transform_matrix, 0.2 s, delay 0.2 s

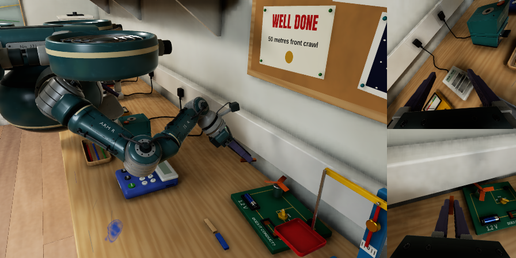R 510 -307 89, 65 -26 -71, -37 -93 -1, 11. L 223 323 122, 73 -41 -55, -66 -63 -40, 80. Camera 18 -933 537, 40 82 -41, 90 -44 0
right matrix: 0.657 -0.375 0.654 0.510 -0.275 -0.927 -0.255 -0.307 0.702 -0.012 -0.712 0.089; gripper: 0.011
left matrix: 0.186 -0.660 0.728 0.223 -0.659 -0.633 -0.406 0.323 0.729 -0.405 -0.552 0.122; gripper: 0.080

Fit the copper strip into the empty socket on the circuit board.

right matrix: 0.528 -0.629 0.571 0.494 -0.465 -0.776 -0.426 -0.353 0.711 -0.041 -0.702 0.102; gripper: 0.000
left matrix: 0.186 -0.660 0.728 0.223 -0.659 -0.633 -0.405 0.323 0.729 -0.405 -0.552 0.122
